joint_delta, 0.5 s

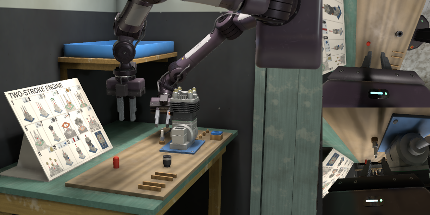R joints 78 38 -131 52 -13 70 -143, 533 -229 92, -18 79 -59, -97 -22 0, 30. L joints 102 28 -119 90 -60 13 -114, 522 118 183, 1 -11 -99, -100 -5 0, 26. Torso joints 809. Base. Camera -92 1473 475, 34 -92 -17, -94 -35 0

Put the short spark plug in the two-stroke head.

R434460516415528520502500 B500500500
